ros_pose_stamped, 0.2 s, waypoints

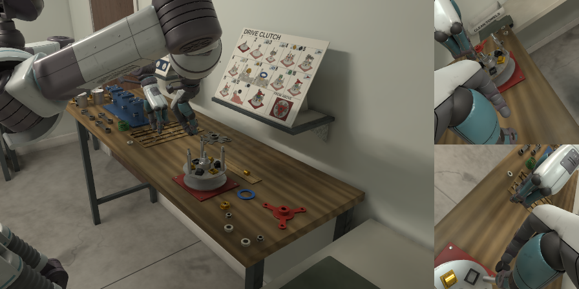R 596 -148 186, 22 -26 -94, 1 96 -26, 5, tips 22 40 153, 25 74 155, 8 56 79. L 561 50 137, 0 1 -100, -6 100 1, 8, tips 21 -38 153, 23 -79 155, 9 -54 93. Base. Camera -63 -1185 702, 54 73 -42, 80 -60 0
right_pose: {position: {x: 0.5957, y: -0.1477, z: 0.1864}, orientation: {x: -0.010, y: 0.985, z: -0.132, w: 0.110}}
right_gripper: {position: 0.0050}
right_thumb: {thumb_x: 0.0218, thumb_y: 0.0395, thumb_z: 0.1531}
right_index: {index_x: 0.0247, index_y: 0.0737, index_z: 0.1547}
right_middle: {middle_x: 0.0084, middle_y: 0.0561, middle_z: 0.0786}
left_pose: {position: {x: 0.5609, y: 0.0497, z: 0.1366}, orientation: {x: -0.030, y: 1.000, z: 0.005, w: 0.001}}
left_gripper: {position: 0.0085}
left_thumb: {thumb_x: 0.0209, thumb_y: -0.0375, thumb_z: 0.1528}
left_index: {index_x: 0.0235, index_y: -0.0787, index_z: 0.1547}
left_middle: {middle_x: 0.0087, middle_y: -0.0541, middle_z: 0.0930}
base: {forward: 0.0000, left: 0.0000, turn_left: 0.000}

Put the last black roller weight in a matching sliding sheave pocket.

right_pose: {position: {x: 0.5907, y: -0.1577, z: 0.1654}, orientation: {x: -0.009, y: 0.985, z: -0.132, w: 0.110}}
right_gripper: {position: 0.0000}
right_thumb: {thumb_x: 0.0233, thumb_y: 0.0485, thumb_z: 0.1510}
right_index: {index_x: 0.0254, index_y: 0.0652, index_z: 0.1520}
right_middle: {middle_x: 0.0084, middle_y: 0.0563, middle_z: 0.0787}
left_pose: {position: {x: 0.5610, y: 0.0498, z: 0.1365}, orientation: {x: -0.030, y: 1.000, z: 0.005, w: 0.001}}
left_gripper: {position: 0.0088}
left_thumb: {thumb_x: 0.0210, thumb_y: -0.0374, thumb_z: 0.1528}
left_index: {index_x: 0.0228, index_y: -0.0782, index_z: 0.1548}
left_middle: {middle_x: 0.0087, middle_y: -0.0541, middle_z: 0.0934}
